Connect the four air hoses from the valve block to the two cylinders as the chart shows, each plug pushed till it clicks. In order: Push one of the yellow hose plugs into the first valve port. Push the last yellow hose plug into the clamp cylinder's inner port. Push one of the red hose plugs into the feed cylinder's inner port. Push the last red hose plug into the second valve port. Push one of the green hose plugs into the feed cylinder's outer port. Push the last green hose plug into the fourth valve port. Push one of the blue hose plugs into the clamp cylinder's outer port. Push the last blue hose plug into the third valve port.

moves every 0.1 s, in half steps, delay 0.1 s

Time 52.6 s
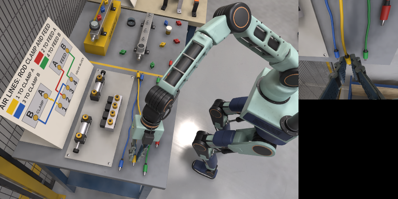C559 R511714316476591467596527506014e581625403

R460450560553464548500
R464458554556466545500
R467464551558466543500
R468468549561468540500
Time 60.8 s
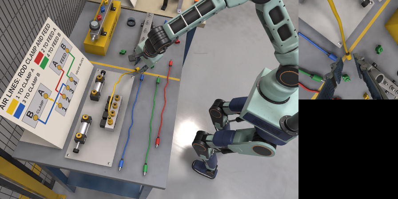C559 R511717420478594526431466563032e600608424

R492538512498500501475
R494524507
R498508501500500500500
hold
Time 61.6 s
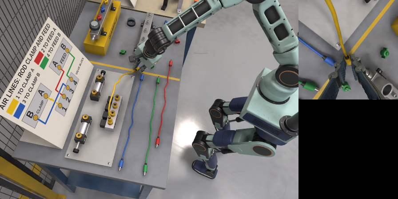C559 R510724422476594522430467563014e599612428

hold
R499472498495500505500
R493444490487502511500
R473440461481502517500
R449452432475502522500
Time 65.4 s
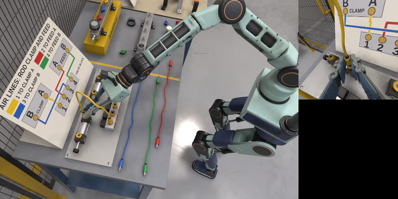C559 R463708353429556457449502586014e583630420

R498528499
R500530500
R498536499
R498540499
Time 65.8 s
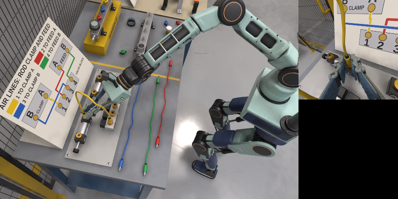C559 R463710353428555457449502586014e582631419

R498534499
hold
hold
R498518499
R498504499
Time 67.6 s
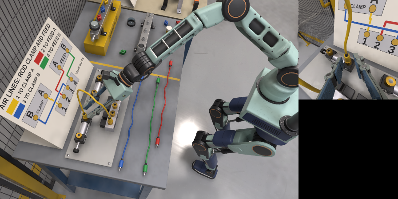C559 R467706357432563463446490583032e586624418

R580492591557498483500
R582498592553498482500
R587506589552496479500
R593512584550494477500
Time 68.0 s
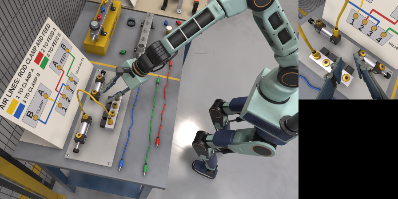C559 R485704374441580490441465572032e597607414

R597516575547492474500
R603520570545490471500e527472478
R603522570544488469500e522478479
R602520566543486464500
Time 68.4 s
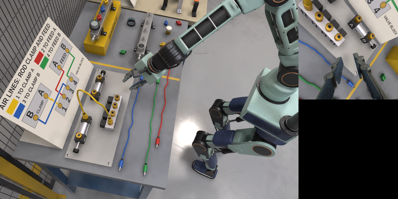C559 R506707391455588517429454553032e605599410

R603518570543486458500
R602516572542486454500
R600514572541486449500
R598512571538488446500
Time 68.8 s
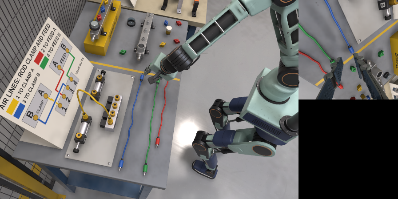C559 R527711406477588541412463530032e607597408

R587512566535490448500
R573514560531492455500
R545520548526498466500
R521524535521502477500
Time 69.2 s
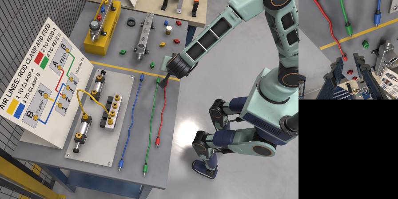C559 R546714420503578562402491516032e602601407

R507518519512502487500
hold
R502500501502500501500
R500500500
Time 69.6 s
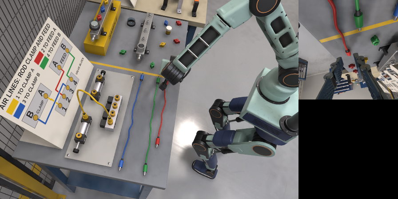C559 R549717425512571569401500516032e596606407

hold
R499502504
R502516515
R505532528498498499500
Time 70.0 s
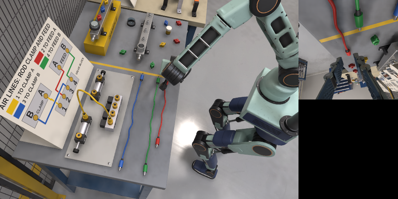C559 R549717425511571570401500516032e596606407

R507536535
R505532533
R503528526
R502522521500498500475
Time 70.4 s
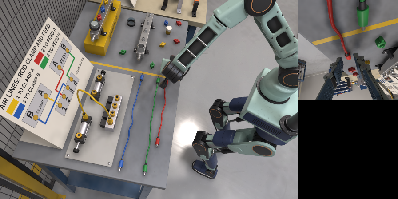C559 R550724432511571569401500516032e594609410

R503514513
hold
hold
R502502501
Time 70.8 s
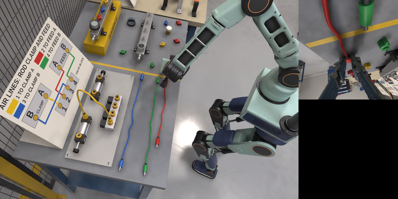C559 R550727435510571570401500515015e593610411

hold
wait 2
R499470498494506515500
R491438489489510530500
R467420464489514547500
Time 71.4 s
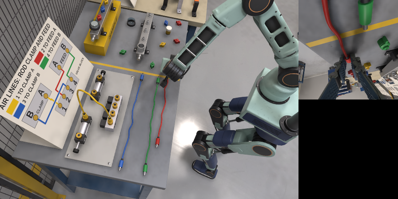C559 R550725435509572568401496516014e596608411

R442426440489520555500
R429430428488522557500
R423432427486522558500
R421436426479522559500
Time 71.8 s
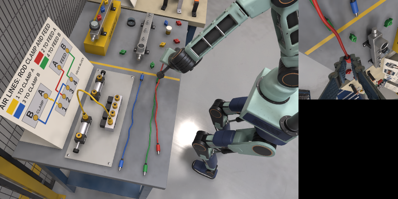C559 R539708424488578562413461531014e608596406

R416440429476524558500
R411444432469528558500
R406450434463530556500
R401460437458530555500
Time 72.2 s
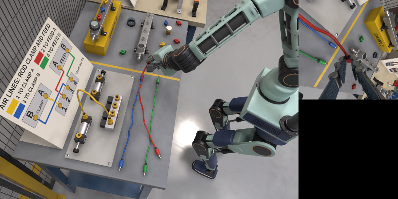C559 R521695408465578552445438555014e612592401

R396470440454528552500
R391486445450528546500
R386498447447528541500
R384512453446526537500
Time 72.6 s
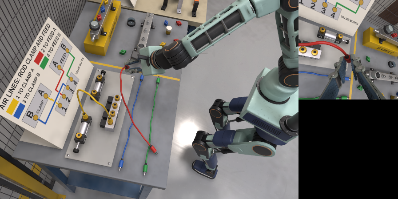C559 R498688394446576536484449584014e608595400

R388520456445522534500
R401526462448520529500
R421530472457518521500
R454538485471512515500
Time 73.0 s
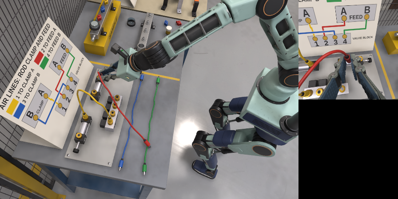C559 R474691384433573517509486599014e596605401

R485542496485508508500
R500528500
hold
hold
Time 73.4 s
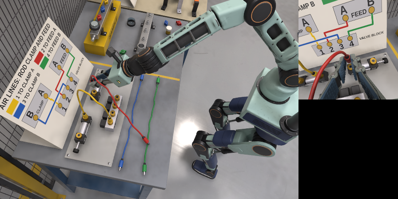C559 R468698382429570512517501599014e592610400

hold
R500502500
hold
hold
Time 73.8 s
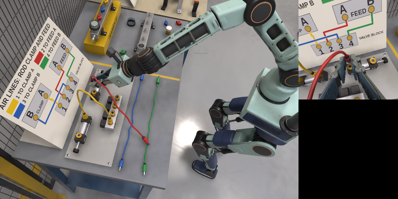C559 R468699382430570512517501599014e592610400

hold
R500502500
hold
hold
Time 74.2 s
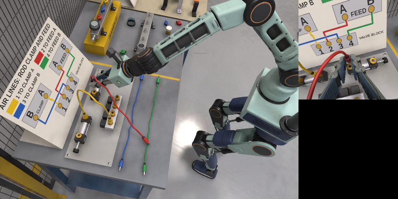C559 R468699382430570512517500599014e591610400

hold
R502514494
R501530490
R500534492
R501528498
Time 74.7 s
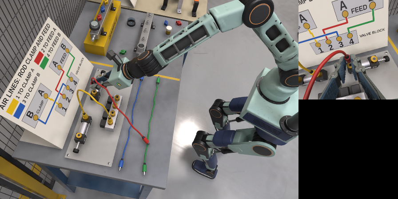C559 R468702381430570512517501599014e590611399

R502522501
R500522500498500499500
R500520500
R500520500498500501500
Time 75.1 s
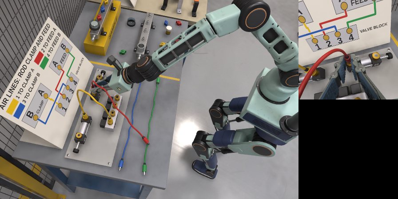C559 R469708380430570511517501599014e589613398

R500526500496500499500
R500528500496500499500
R500534500
R498536499
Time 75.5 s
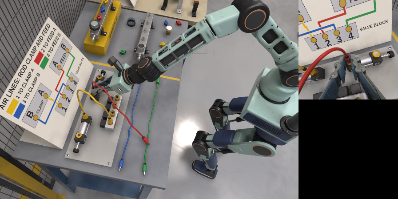C559 R469710381429569510517503599014e588614397

R498534499
hold
hold
R498518499
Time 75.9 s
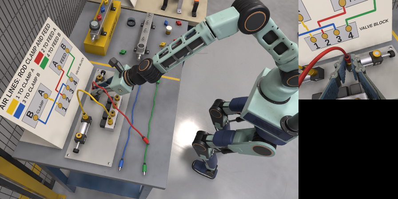C559 R469711381428568510517503598014e588614396

R498504499
R498502499
hold
hold
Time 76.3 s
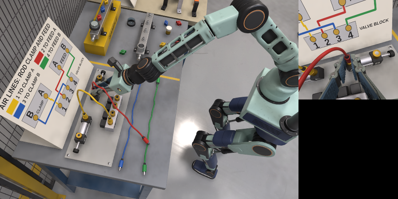C559 R469710381429570510517503598014e588614397

R500502500500500500514
R500502500500500500512
hold
hold
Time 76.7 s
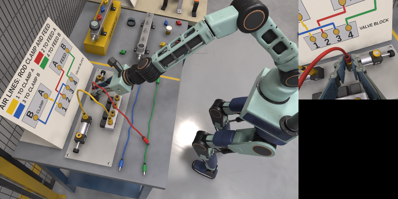C559 R469711381429570510517503599021e588614397

hold
hold
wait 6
R520476495497500495505
R543456489490498493500
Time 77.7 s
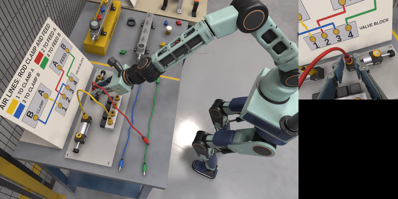C559 R469711381429570510517503598027e588614397

R569458469474494491500
R587482448458490488500
R594496433448488485500
R595502427445488481500
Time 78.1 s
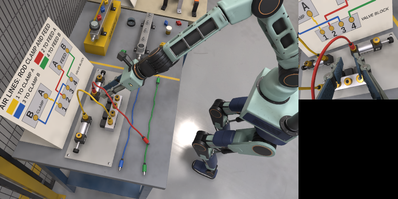C559 R482704374434575494514520597032e598604406

R596502425452490470500
R596498425464492459500
R592500424484494448500
R588506423500496442500
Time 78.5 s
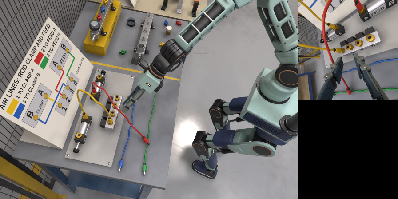C559 R503703359451580465516548586032e602609428

R577512426509496444500
R563516437512496451500
R537526458506498464500
R515534475496498476500
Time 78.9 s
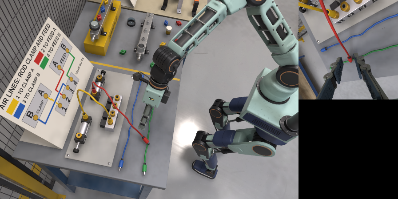C559 R520705344487594468531535589032e593615421

R505524491496498486500
R501508498497500495500
hold
R500500500
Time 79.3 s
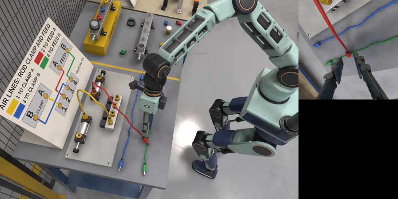C559 R522710341498594466534532588032e588621419

R501504498
R502520492
R502538486
R500544484500502500500
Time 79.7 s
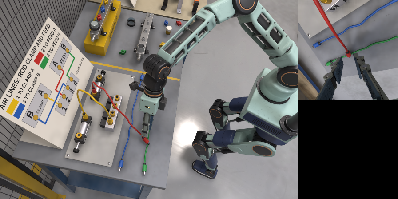C559 R522712340498594466534533588032e587621419

R500540485
R499534487
R498530491501500502475
R500518494
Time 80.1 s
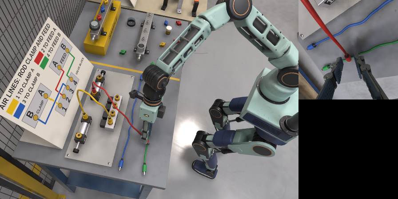C559 R522721337498594466535532588032e584625417

R501506498500500500500
hold
hold
hold
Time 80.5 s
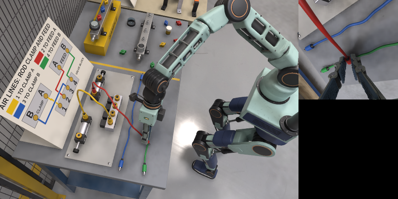C559 R522723336497594466534532588015e583626416

hold
hold
R498470501503502505500
R490440506509502511500
R466426524522504525500
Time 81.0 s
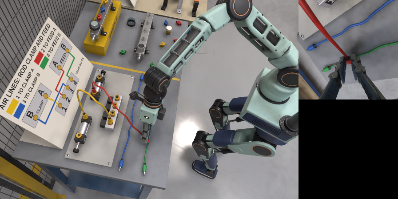C559 R521719336494595468535532588014e585624416

R439430541531506538500
R425436552538508548500
R422442555541510553500
R423446553543512556500
